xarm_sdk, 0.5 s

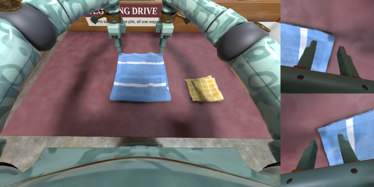R 667 -117 72, -5 0 -100, -100 2 5, 42. L 672 116 69, -5 1 -100, 100 -2 -5, 42. Base. Head 0 62. Camera 199 0 405, 47 0 -88, 0 -100 0
right.set_servo_cartesian([667.1, -117.1, 72.2, 177.2, -0.2, -91.4])
right.set_gripper_position(322)
left.set_servo_cartesian([671.6, 115.6, 68.8, -177.0, -0.5, 88.6])
left.set_gripper_position(324)
base.move(0.0, 0.0, 0.0)
head.move(0.0, 62.1)

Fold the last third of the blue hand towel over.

right.set_servo_cartesian([668.6, -114.0, 46.1, 176.7, -0.2, -91.4])
left.set_servo_cartesian([673.0, 112.2, 42.7, -176.5, -0.4, 88.5])
base.move(0.0, -0.1, 0.0)
